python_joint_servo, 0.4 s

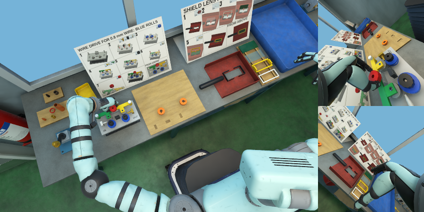R joints -18 97 78 118 147 -124 76, 321 -392 347, 0 0 -100, 100 0 0, 81, tips 13 -10 103, 18 89 104, 3 89 105. L joints 76 69 -59 65 152 -93 -41, 573 329 114, 0 -1 -100, -20 98 -1, 15, tips 13 -20 104, 13 -59 106, 6 -37 53. Torso joints 230. Base. Camera 243 240 966, 28 -13 -95, -42 -91 0
right.servo_j([-0.310, 1.697, 1.355, 2.057, 2.562, -2.156, 1.329])
right.gripper.move(0.081)
right.move_thumb(0.013, -0.010, 0.103)
right.move_index(0.018, 0.089, 0.104)
right.move_middle(0.003, 0.089, 0.105)
left.servo_j([1.326, 1.212, -1.037, 1.139, 2.646, -1.624, -0.723])
left.gripper.move(0.015)
left.move_thumb(0.013, -0.020, 0.104)
left.move_index(0.013, -0.059, 0.106)
left.move_middle(0.006, -0.037, 0.053)
torso.move(0.230)
base.move(0.000, 0.000, 0.000)

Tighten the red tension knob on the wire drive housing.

right.servo_j([-0.310, 1.696, 1.359, 2.057, 2.566, -2.160, 1.332])
left.servo_j([1.359, 1.037, -0.926, 0.873, 2.772, -2.082, -0.840])
left.gripper.move(0.016)
left.move_thumb(0.013, -0.019, 0.104)
left.move_index(0.013, -0.060, 0.106)
